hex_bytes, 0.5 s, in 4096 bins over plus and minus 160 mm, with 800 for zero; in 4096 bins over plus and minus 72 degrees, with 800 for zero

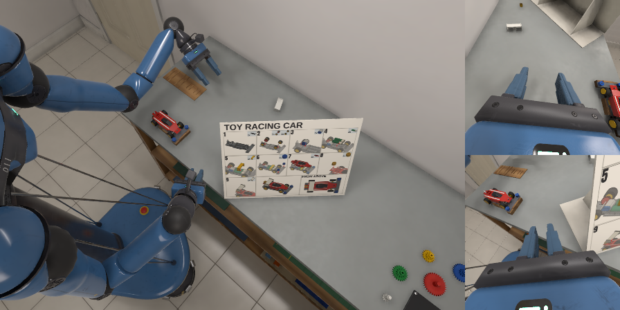R -137 903 360, 11 57 81, 99 0 -14, 20. L -98 903 766, 60 57 -56, -68 0 -73, 56. Base. Camera 1002, -2 90 43, 100 2 0

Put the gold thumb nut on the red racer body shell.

8027FE803800800800C837FF8007FF800800800669806717766
